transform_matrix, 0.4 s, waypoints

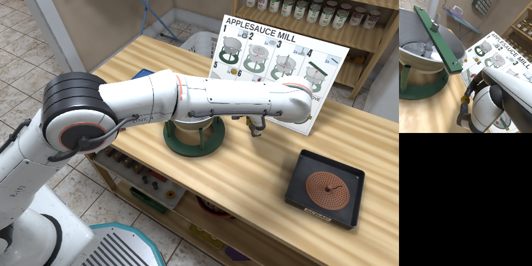R 725 -250 76, 3 3 -100, 72 69 4, 7, tips 24 45 154, 25 85 156, 9 62 93, -14 58 83, -30 58 75. Base. Camera 212 -464 729, 46 40 -79, 62 -79 -3
matrix: -0.695 0.718 0.032 0.725 0.719 0.694 0.027 -0.250 -0.003 0.042 -0.999 0.076; gripper: 0.007; thumb: 0.024 0.045 0.154; index: 0.025 0.085 0.156; middle: 0.009 0.062 0.093; ring: -0.014 0.058 0.083; little: -0.030 0.058 0.075
base: 0.000 0.000 0.000

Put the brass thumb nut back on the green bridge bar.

matrix: -0.833 0.553 0.018 0.710 0.553 0.832 0.036 -0.235 0.005 0.039 -0.999 0.161; gripper: 0.000; thumb: 0.025 0.058 0.149; index: 0.027 0.072 0.150; middle: 0.009 0.063 0.089; ring: -0.014 0.060 0.080; little: -0.030 0.059 0.073
